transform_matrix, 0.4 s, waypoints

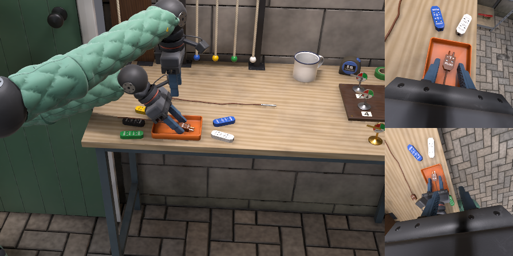R 913 97 211, 6 0 -100, -5 -100 0, 46. L 916 171 20, 66 -3 -75, -6 -100 -1, 42. Camera 1040 -1053 975, -6 78 -62, 100 7 0
right matrix: 0.997 -0.048 0.064 0.913 -0.048 -0.999 0.002 0.097 0.063 -0.005 -0.998 0.211; gripper: 0.046
left matrix: 0.746 -0.059 0.664 0.916 -0.050 -0.998 -0.033 0.171 0.664 -0.009 -0.747 0.020; gripper: 0.042

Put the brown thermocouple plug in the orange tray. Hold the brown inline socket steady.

right matrix: 0.997 -0.048 0.063 0.912 -0.048 -0.999 0.002 0.097 0.063 -0.005 -0.998 0.212
left matrix: 0.746 -0.058 0.663 0.911 -0.050 -0.998 -0.032 0.172 0.664 -0.009 -0.748 0.071
